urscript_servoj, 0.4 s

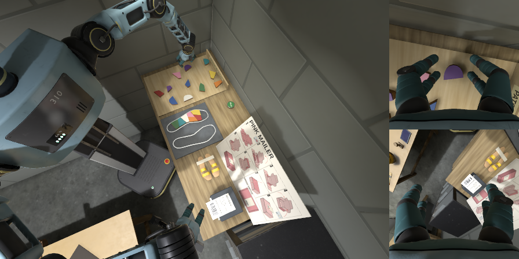R joints 77 23 -70 74 -106 100 138, 552 -113 358, 0 0 -100, 0 100 0, 112, tips 19 -66 131, 19 66 131, -19 66 131, -19 -66 131. L joints 27 85 -103 63 107 -32 -143, 94 682 60, -29 17 -94, 50 86 0, 55, tips 19 36 131, 19 -36 131, -19 -36 131, -19 35 131. Torso joints 915. Base. Camera 561 -11 975, -20 30 -93, 89 45 -5
servoj([1.3358, 0.4015, -1.2209, 1.2997, -1.8517, 1.7533, 2.4052]) # right
rq_move(0) # right
set_thumb([0.019, -0.066, 0.131]) # right
set_index([0.019, 0.066, 0.131]) # right
set_middle([-0.019, 0.066, 0.131]) # right
set_ring([-0.019, -0.066, 0.131]) # right
servoj([0.4631, 1.4754, -1.7950, 1.1065, 1.8665, -0.5615, -2.4970]) # left
rq_move(129) # left
set_thumb([0.019, 0.036, 0.131]) # left
set_index([0.019, -0.036, 0.131]) # left
set_middle([-0.019, -0.036, 0.131]) # left
set_ring([-0.019, 0.035, 0.131]) # left
set_torso([0.915])
set_base([0.000, 0.000, 0.0000])

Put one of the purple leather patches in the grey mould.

servoj([1.3360, 0.4007, -1.2211, 1.2988, -1.8518, 1.7534, 2.4050]) # right
servoj([0.4287, 1.3947, -1.7931, 1.0109, 1.9290, -0.5456, -2.5374]) # left
rq_move(133) # left
set_thumb([0.019, 0.033, 0.131]) # left
set_index([0.019, -0.033, 0.131]) # left
set_middle([-0.019, -0.033, 0.131]) # left
set_ring([-0.019, 0.033, 0.131]) # left
set_base([0.000, 0.000, -0.0006])
